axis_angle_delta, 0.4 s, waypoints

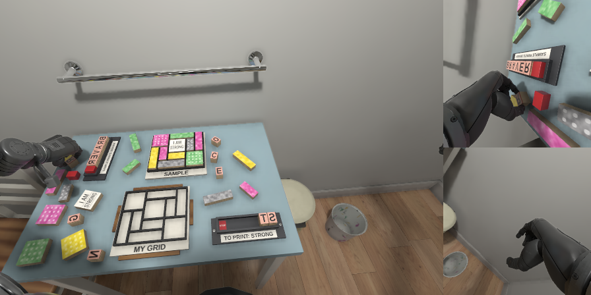R 611 -487 116, 36 -15 -92, 83 51 24, 34, tips 15 13 125, 15 80 125, 6 43 74, -10 40 66, -22 39 60. L 391 645 29, 14 47 -87, -96 29 0, 14, tips 13 -26 124, 15 -65 125, 7 -44 64, -10 -42 58, -22 -41 52. Base. Camera 103 22 588, 63 19 -75, 27 -96 -2

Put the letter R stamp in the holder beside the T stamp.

right position: 0.0 0.0 0.0; gripper: 3.4; index: 0.0 0.0 0.0; middle: 0.0 0.1 0.0; ring: 0.0 0.0 0.0; little: 0.0 0.0 0.0
left position: -0.8 -2.4 4.5; rotation: -0.16 -0.07 -0.99 3.1; gripper: 0.0; thumb: 0.1 -0.8 -0.2; index: 0.1 0.7 -0.2; middle: 0.0 -0.1 -0.2; ring: 0.0 -0.1 -0.2; little: 0.0 -0.1 -0.1
